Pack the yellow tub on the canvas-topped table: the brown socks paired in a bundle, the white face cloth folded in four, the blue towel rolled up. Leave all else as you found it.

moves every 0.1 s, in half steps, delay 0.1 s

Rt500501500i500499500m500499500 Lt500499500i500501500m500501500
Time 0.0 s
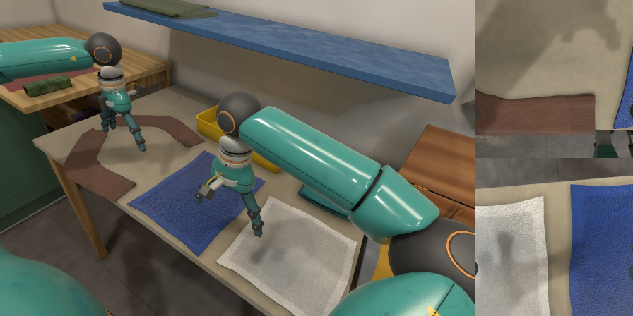C539 R504609334499600500418499557126t500425646i512574647m488574647e559561283 L429609396500600500582500442126t500575645i512426647m488426647e360564370

R494498499500502500500t500509500i500491500m500491500 L507498496t500491500i500509500m500509500
R487494497500504500500t500512500i500488500m500488500 L522494492500498500500t500488500i500512500m500512500
R472488495500506500500t500511499i500489499m500489499 L546488483500494500500t500489500i500511500m500511500
R457482492500510500500t500508499i500490499m500490499 L568482472500492500500t500492500i500511500m500511500
R447478490500514500500t500506500i500489500m500489500 L583478465500490500500t500494500i500511500m500511500
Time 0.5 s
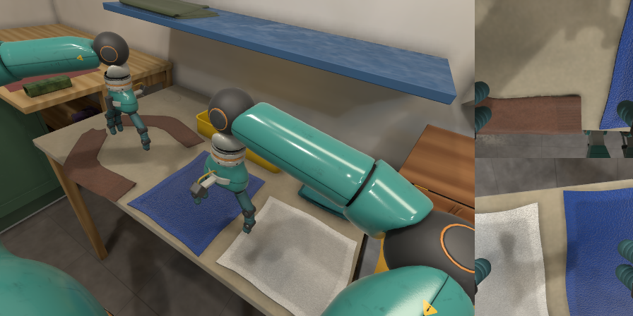C539 R498607333500600500421499561102t500439645i512559647m488559647e556559285 L438606392500600500584500445103t500561646i512441647m488441647e367563373

R444474489500516500500t500506500i500488500m500488500 L590476464500490500500t500494500i500511500m500511500
R443474491500516500500t500506500i500488500m500488500 L593476464499490498500t500494500i500511500m500511500e583478522
R443474491500516500500t500507500i500488500m500488500 L593478462499490498500t500493500i500511500m500511500
R441474489500516500500t500508500i500495500m500495500 L593476462500490500500t500492500i500511500m500511500
R441474489500516500500t500509500i500495500m500495500 L591476463500490500500t500492500i500504500m500504500
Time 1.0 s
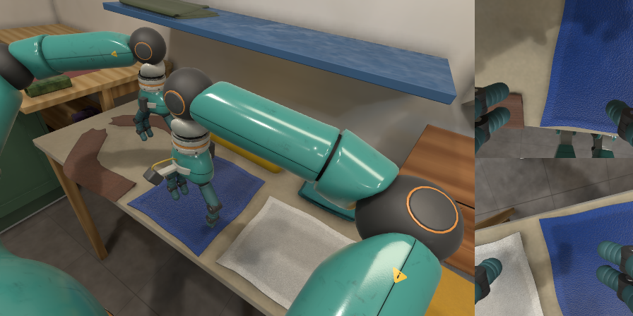C539 R483600330500600500431500572076t500449646i512542647m488542647e547552291 L462600382500600500589500454076t500551646i512458647m488458647e390558379

R441476489500516500500t500509500i500496500m500496500e456466516 L593476464500490500500t500491500i500504500m500504500
R441474489500516500500t500509500i500496500m500496500 L591476463500490500500t500491500
R443474491501516502500t500501500i500496500m500496500 L591476463500490497500t500500499i500503500m500503500
R445476491501514502500t500511499i500488499m500488499 L587478467500490497500t500490498i500511498m500511498
R457482492500512500500t500504500i500497500m500497500 L571482472500492500500t500497499i500502499m500502499
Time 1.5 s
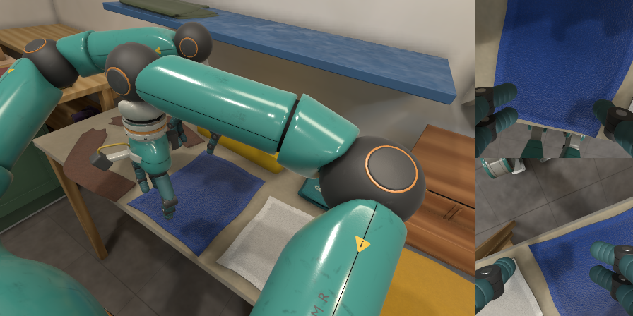C539 R467593327500600500442500581059t500459646i512536646m488536646e535544295 L486593372500600500593500462061t500542645i512464647m488464647e414554377

R469488494500508500500t500514498i500493499m500493499 L549488480500494500500t500486498i500508499m500508499e546484483
R482492497t500497500i500506500m500506500 L525494489t500501501i500495501m500495501e522488489
L510496497
hold
L500500500
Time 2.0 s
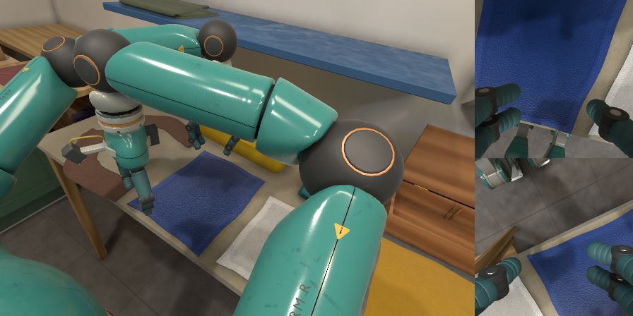C539 R463591326500600500445500583058t500462645i512537646m488537646e531542296 L493591369500600500594500465058t500538646i512463647m488463647e421552374

hold
B500501500
R500500500500502500500 B501503500
L498500501 B501507500
B502510500
B503513500
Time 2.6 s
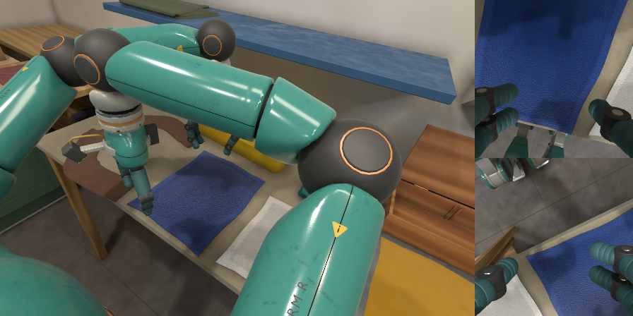C539 R462591327500600500446500584060t500461645i512538646m488538646e529542298 L492591370500600500594500465059t500539646i512462647m488462647e419552376

B503517501
B503520501
B504523501
B505525500
B505527500
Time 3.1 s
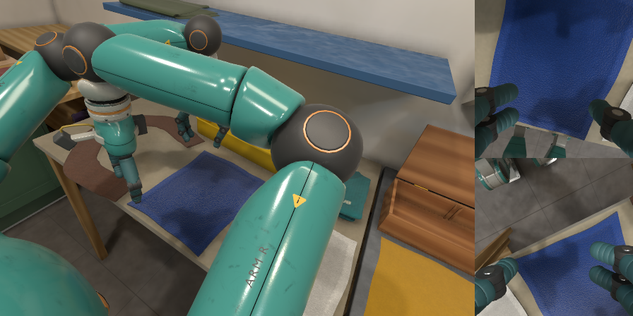C539 R454591335500600500445500584060t500461645i512538646m488538646e521542306 L484591378500600500594500465059t500539646i512462647m488462647e411552384

B506530501
B506532501
B506534501
B507536501
B507537501
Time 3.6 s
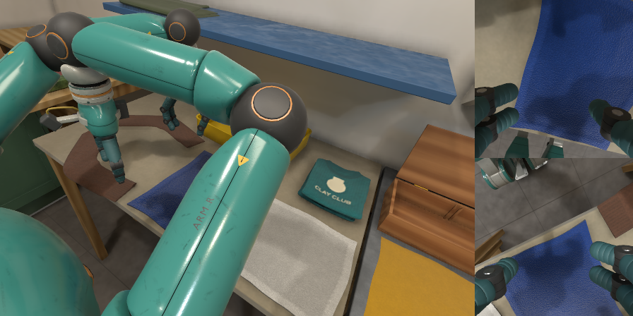C539 R442591347500600500445500584060t500461645i512538646m488538646e509542319 L472591390500600500594500465059t500539646i512462647m488462647e398552397

B507538501
B507539501
B507539500
B507539500
B508539501
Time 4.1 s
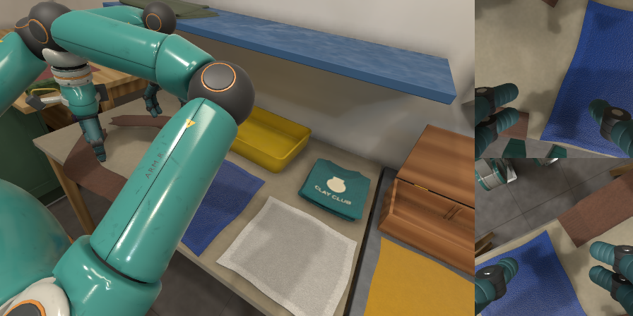C539 R426591362500600500445500583060t500461645i512538646m488538646e493542335 L456591406500600500594500465059t500539646i512462647m488462647e383552412

B508539501
B507539501
B507538501
B507536501
B506534501
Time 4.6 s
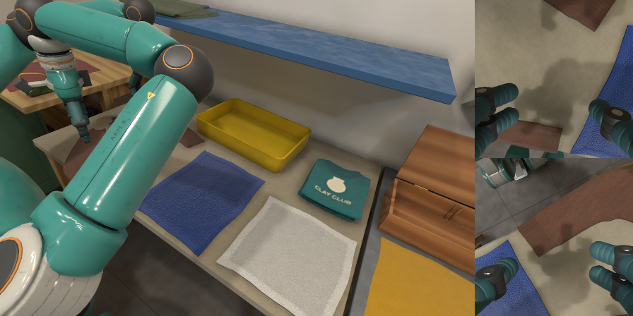C539 R411591377500600500445500583060t500461645i512538646m488538646e478542350 L441591421500600500594500466059t500539646i512462647m488462647e367552427

B506533501
B506531501
B505529500
B505527500
R502500499 B505524501
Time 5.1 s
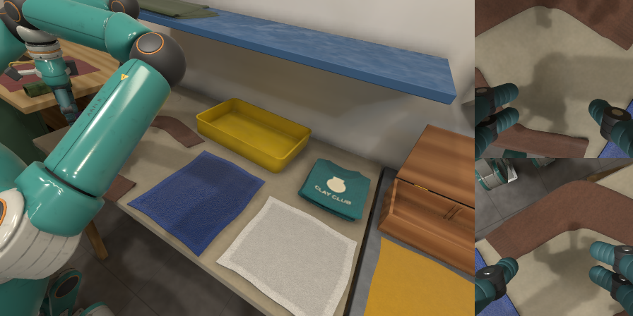C539 R399591390500600500444500583060t500461645i512538646m488538646e466542362 L428591433500600500594500466059t500539646i512462647m488462647e355552438

B504521501
B503518500
B503515500
B502511500
B501508500
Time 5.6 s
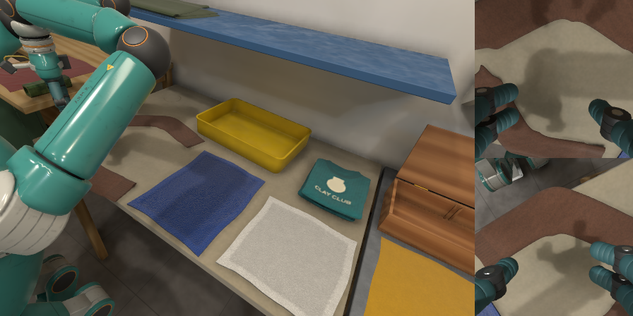C539 R391591397500600500444500583060t500461645i512538646m488538646e460542369 L421591440500600500594500466059t500539646i512462647m488462647e348552445

B501505500
hold
hold
hold
hold
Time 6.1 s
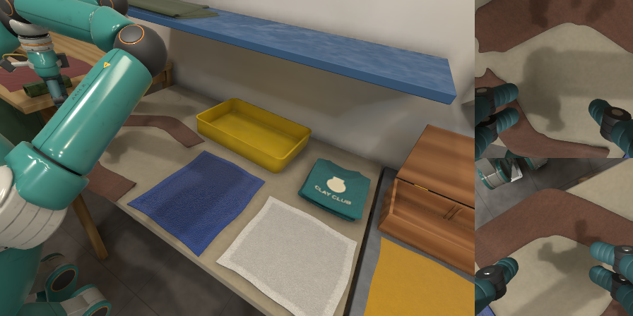C539 R390591398500600500444500583060t500461645i512538646m488538646e459542370 L420591442500600500594500466059t500539646i512462647m488462647e347552446

hold
hold
hold
R502512499t500505500i500495500m500495500 L504512505502500499500t500495500i500505500m500505500
R502528499t500512500i500488500m500488500 L509528514503500497500t500492500i500508500m500508500
R502552499t500507499i500495500m500495500 L515552524506500498500t500492499i500506499m500506499
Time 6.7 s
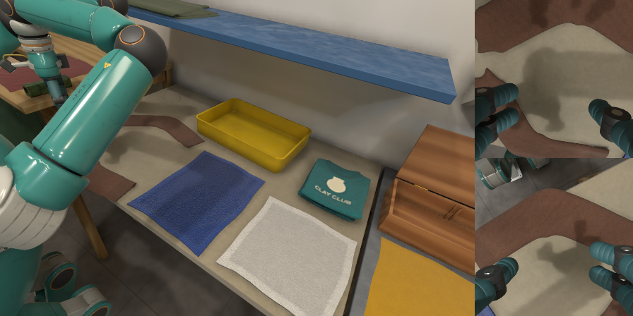C539 R390593398500600500444500583055t500463645i512536646m488536646e459544370 L420593442501600501594500466055t500536646i512464647m488464647e347553446

R503572497500498500500t500502500 L518572531509500495500t500497500i500503500m500503500
R505584496t500502500i500499500m500499500 L522584536510500494500t500495500i500505500m500505500
R505586496500498500500t500511498i500491499m500491499e513536513 L525586539509498492500
R505586496t500502500i500497500m500497500 L526586541509498492500t500498500i500502500m500502500
R505582496500498500500t500502500i500498500m500498500 L526584544509500495500t500487497i500510498m500510498
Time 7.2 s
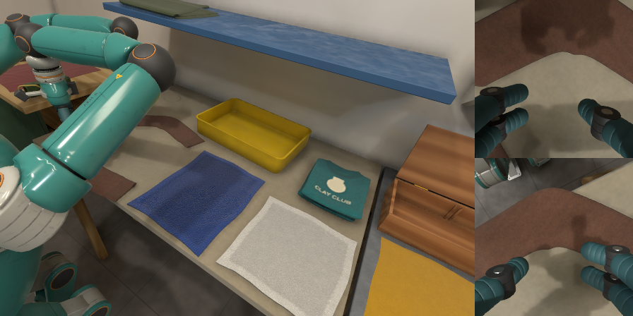C539 R391613397501600500443500582035t500474644i512527646m488527646e462553374 L426613452506600508594497467039t500528646i512472647m488472647e349564450

R503576497t500511497i500491498m500491498 L531576550507500496500t500499500i500502500m500502500
R502566499t500499501i500499501m500499501 L536568556505500496500
R502556499t500504500i500496500m500496500 L535556554503500497500
R502546499t500493502i500504501m500504501 L530546545
R500538500t500496501e501512504 L519536529
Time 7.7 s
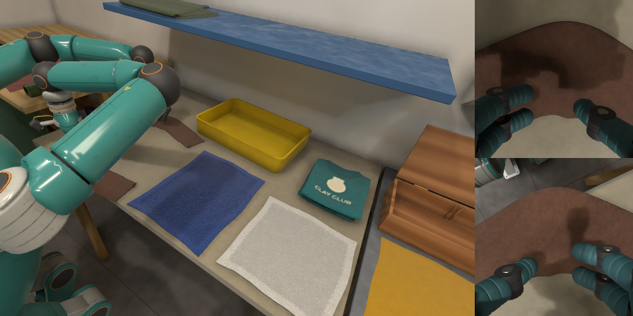C539 R392631397500600500442500582028t500478644i512523646m488523646e463563377 L435631465508599512594496467034t500526645i512475646m488475646e357574449

R500532500e497512505 L507532512
R500522500e503512503 L503522503
R500514500e504510502 L501526502
R501512502e501506502 Lm500499502
Re497504503 Lm500499503
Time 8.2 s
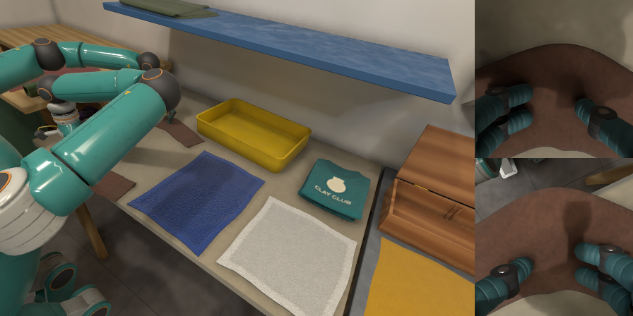C539 R392636396500600501443499582035t500473645i512525646m488526646e463565378 L437635468508599513594497467035t500527645i512475646m488475644e359576449

Ri500501501m500501501 Lt500501500
Li500499500m500499504
Rt500499501
R503510500 L501518502m500498504
R503508500i500502502m500502501 L501514502m500498504
R502506499 L500512500
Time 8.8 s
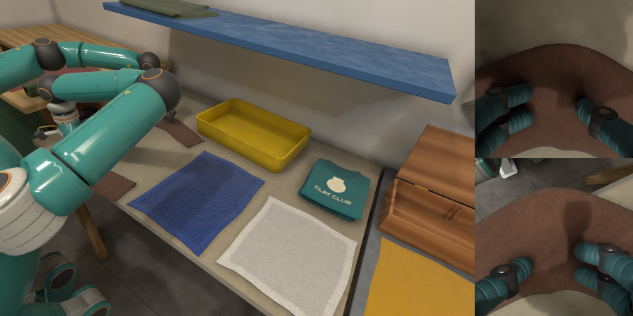C539 R391636396500600501443500582035t500473645i512525646m488525646e463564378 L437634468507599513594497467035t500527645i512474646m488475646e359575449

L500512500
R501506502i500502501 Lm500497503
hold
Rt500498500 Lm500497502
Ri500503501
Rm500502501 L498514501
L498512501m500497501
L498510501
Lm500496501
Ri500504501 L500508500m500496501
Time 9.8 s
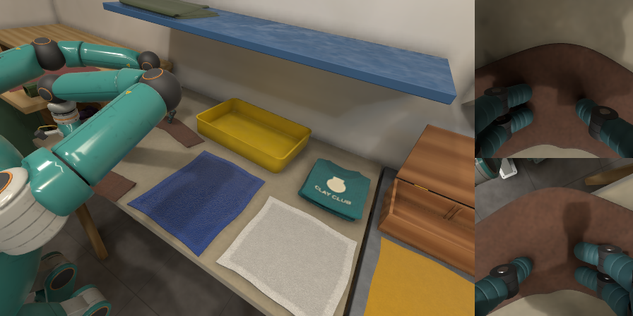C539 R391636397500600501443499582035t500473645i512525647m488525647e463564378 L437634468508599513594497467036t500527645i512474646m488474647e359575449

Rm500503501
Rm500503500
Lm500496501
hold
Ri500505501 Lm500496500
Rt500503500i500498500m500497500 Lt500496500i500504500m500503500
Rt500504500i500496500m500496500 Lt500495500i500505500m500505500
Rt500505500i500495500m500495500 Lt500495500
Rt500505500m500495500 L500506500t500495500i500505500m500505500
Rt500505500i500495500m500495500 Lt500495500i500505500m500505500
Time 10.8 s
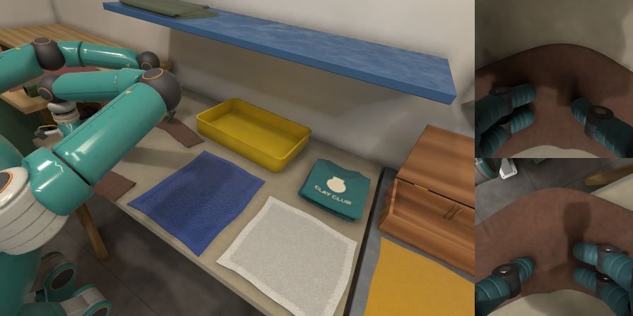C539 R391636397500600501443499582030t500476645i512523647m488523647e463564378 L437634468508599513594497467028t500522645i512478646m488476647e358575449

Rt500505500i500495500m500495500 Lt500495500i500505500m500505500
R502506499t500505500i500495500m500495500 Lt500495500i500505500m500499500
Rt500506500i500495500m500495500 Lt500495500i500505500m500499500
Rt500506500i500495500m500495500 Lt500495500i500505500
Rt500501500i500495500m500495500 Lt500495500i500505500
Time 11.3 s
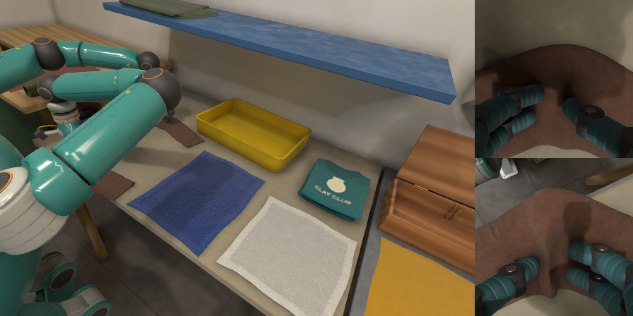C539 R392636396500600500443500582020t500480646i512519647m488517647e463564378 L437634468508599513594497467016t500515645i512486647m488476646e358575449

Ri500495500m500494500 Lt500495500i500505500m500499500
Ri500495500m500494500 Lt500495500i500505500
Ri500494500m500494500 Lt500495500i500505500
Ri500494500m500494500 Lt500495500i500505500m500498501
Ri500494500m500494500 Lt500495500i500505500
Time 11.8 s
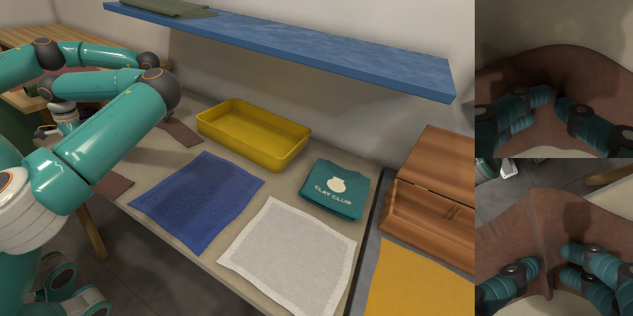C539 R391636397500600500442500582014t500480646i512512647m488511647e463564378 L437634468508599513594496467006t500507645i512493647m488476646e358575449

Ri500494499m500493499 Lt500495500i500505500
Ri500494499m500493499 Lt500498500i500503500
Ri500494499m500493499 Lt500490495i500509496m500507499
Ri500495500 Lt500480488i500517491m500516496
Ri500496501 Lt500474482i500522487m500522493
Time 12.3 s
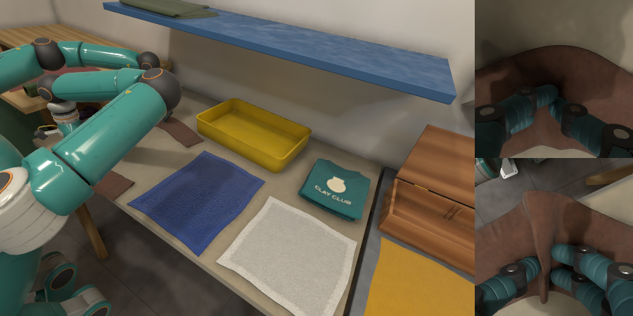C539 R391636396500600500442500582006t500480646i512505646m488503647e463564378 L437634468508599513594496467000t500501645i512497647m488478645e358575449

Rt500501500i500498500m500499500 Lt500479485
Rt500512496i500493497m500493497 Lt500482488i500521489m500510497
Rt500522490i500486492m500485492
Rt500528486i500481489m500480488
R500502500 L500498500t500482488
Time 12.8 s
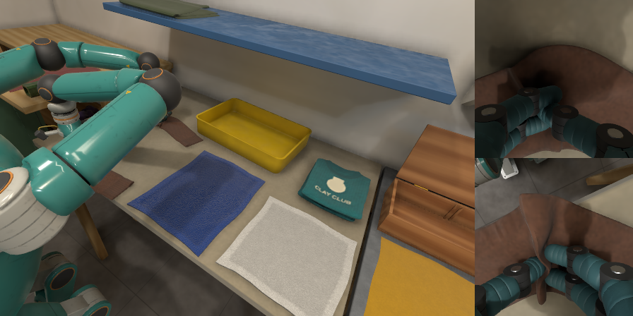C539 R392636396500600500443500582000t500486644i512500645m488499645e463565378 L437635468508599513594496467000t500494641i512499646m488491643e358576449

R500494500 L497492497i500521489m500508497
R500482500 L494482492
R501462502500498500500 L488462486500498500500
R500444500500494500500 L482444481499494498500i500522488
R500428500500488500500 L469430479499486498500m500509496
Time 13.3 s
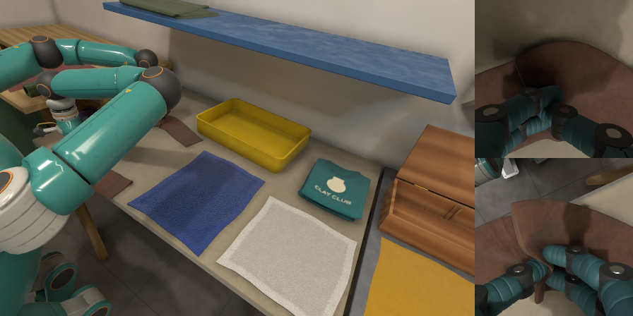C539 R392631397500600500441500581000t500487644i512499645m488498645e463561377 L435629466509599513595496468000t500494642i512499646m488491643e355571450

R500418500498480501500 L461420478497480497500
R500412500498474501500e500458482 L455412478497476497500
R500408500500472500500 L452410477497472497500t500489491i500514491m500505498
R500408500499472498500 L452410477497470497500t500490491
R503412500499472498500 L454412479497472497500t500487490i500515490m500507497
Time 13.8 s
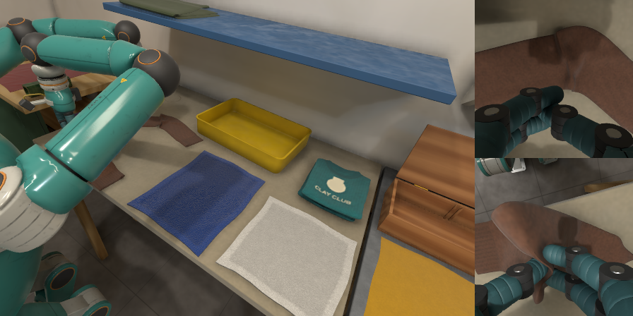C539 R392608396500600500426500567000t500487644i512499645m488498645e463551372 L423607460509599514599492489000t500495642i512500646m488491643e343560450

R513426503499470498500 L462424480496474495500t500487490i500515491
R525442505499468496500 L476442481496474495500t500493495i500510495m500501500e478466490
R542464509499466493500 L493464485499476496500t500499498i500505498m500496501
R556482514501466492500 L505482488501478494500t500505501i500499500m500491503
R562492516501466492500 L511492488501480494500t500507502i500497501m500490503
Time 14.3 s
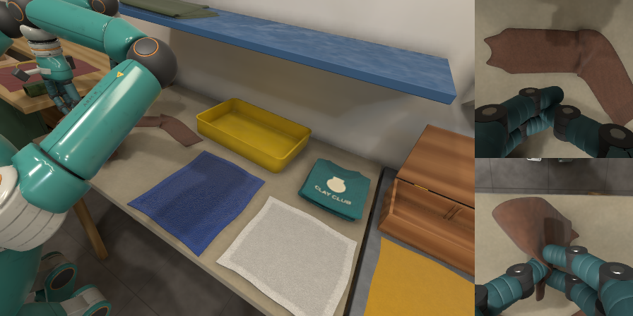C539 R399592398504600500409503542000t500487644i512499645m488498645e466548369 L417591455511598514598488513000t500497641i512500645m488490643e338552448

R564494514502466490500e532494473 L512492490501480494500t500506502
R563494513502466490500e530482464 L512492490499480493500t500505502
R563492513502464490500e531492469 L514492488499480493500t500505501i500497501
R563492513501464492500e529488466 L514492488501480494500
R564492514501464492500e529490466 L512492490501480494500t500508503i500494503m500502501
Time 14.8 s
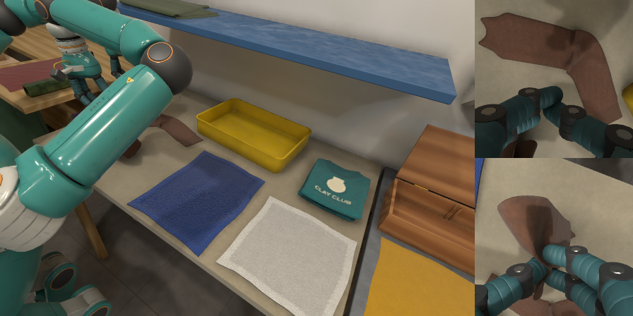C539 R416590402511599504401510511000t500487644i512499645m488499645e474546361 L420588452514598517593482531000t500500641i512499645m488481646e340550446

R563492513502466490500e530500470 L512494490501480494500t500508503i500493503m500503501
R563492513502466490500e531508474 L512494490501480492500t500508503m500504500
R564492514501464492500e529498466 L514492488501480492500m500505500
R564492514501464492500e526494463 L514492488501480494500t500504502m500505500
R563492513502464490500e527504467 L514492488501480494500i500499500m500505500
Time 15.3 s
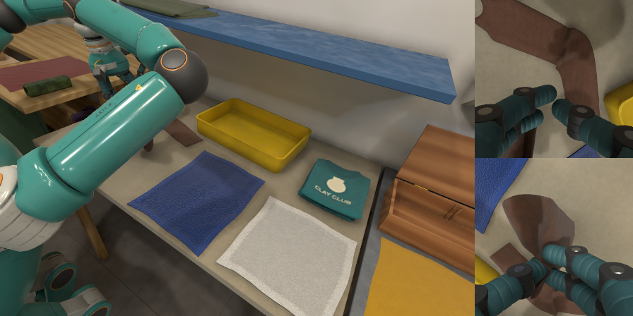C539 R434588406516598510404518479000t500487644i512499645m488499645e481546352 L423586449517597520584476548002t500508644i512493648m488485647e342548445

R563492513502464490500e528512471 L512492490501478494500t500505501i500501500m500505500
R566494513502466490500e528514471 L512494490499478493500m500506500
R566492513502466490500 L512492490499480493500i500502499m500505500
R563492513501464492500 L513492487501480494500t500502500i500502499
R563492513501464492500 L513492487502480493500t500491496i500509495m500507496
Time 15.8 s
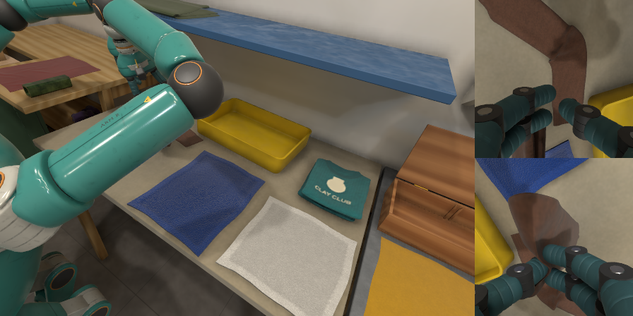C539 R451586409520596518417526450000t500487644i512499645m488499645e489550344 L427584446518596524572471563003t500513645i512494647m488493647e345546443

R564494514502464490500 L512492490502480493500t500481491i500516492m500513493
R563494513502466490500 L512492490499480493500t500476487i500520489m500517490
R561492511502466493500 L512492490499480493500t500484491i500514493m500512494
R557492512502468493500 L512494490501482494500t500491495i500508496m500506497
R543496508502476493500 L509496492500486497500t500498499i500503499m500501500
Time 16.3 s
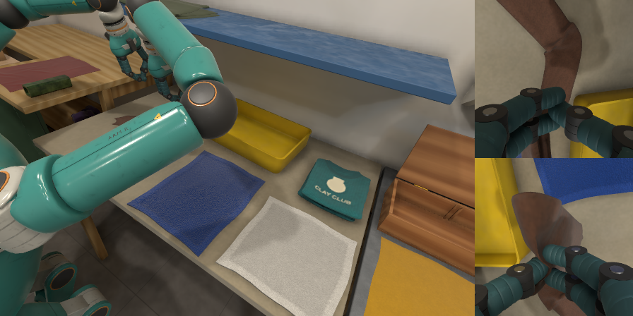C539 R468584413519595526440533427000t500487644i512499645m488499645e494554337 L430582443519594528556466575000t500504641i512501644m488500643e348544441

R528498505501484494500 L505498496500492497500t500504502i500498501m500496502
R513498503 L502498499t500506502i500496501m500494502
Li500497501
R500500500 Lm500497501
Lt500492496i500506497m500506497
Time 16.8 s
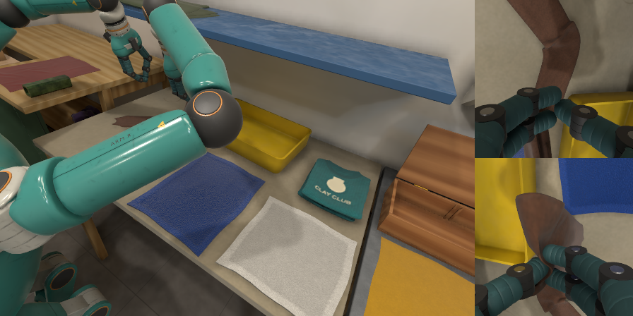C539 R473583414520594529448535422000t500487644i512499645m488499645e495555336 L431582442519594529552465578000t500510643i512497646m488494645e349544441

Lt500482491i500514493m500514493
Lt500479488i500517490m500517491
Lt500485492i500513493m500511495
Lt500493496i500508496m500506497
Lt500499500i500503499m500501500
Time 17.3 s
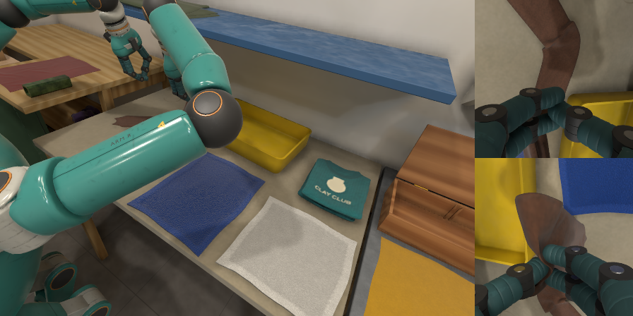C539 R473583414520594529448535422000t500487644i512499645m488499645e495555336 L431582442519594529552465578000t500504641i512501644m488499643e349544441

Lt500505502i500498501m500496502
Lt500506502i500496501m500494502
Li500497501
Lm500497501
Lt500494498i500505498m500505498
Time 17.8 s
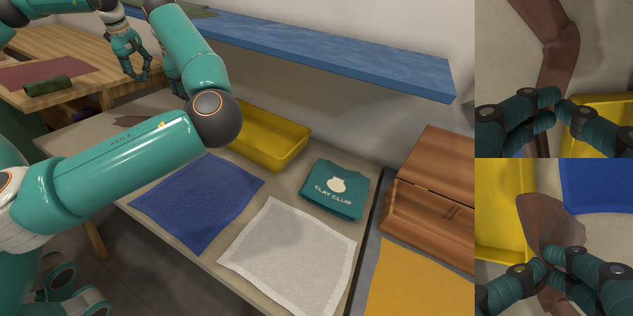C539 R473583414520594529448535422000t500487644i512499645m488499645e495555336 L431582442519594529552465578000t500510643i512497646m488494645e349544441

Lt500484492i500513493m500513494
Lt500478488i500518490m500518491
Lt500485492i500513493m500512494
Lt500493496i500508496m500505497
Lt500499499i500503499m500501500
